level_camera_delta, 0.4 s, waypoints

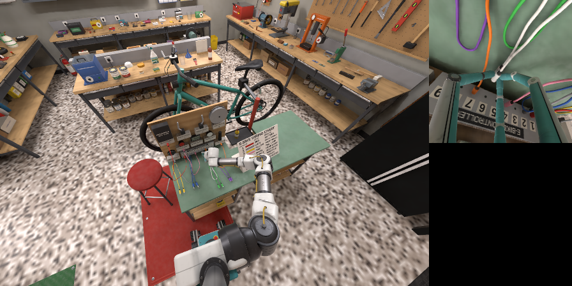R -97 1142 678, -28 88 39, -89 -8 -45, 7, tips 0 -20 199, 4 2 200, -5 1 200. Base. Camera 1167, -1 80 59, 100 1 0

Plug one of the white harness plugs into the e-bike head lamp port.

R500504499500500500493t500503499i493497497m508497497
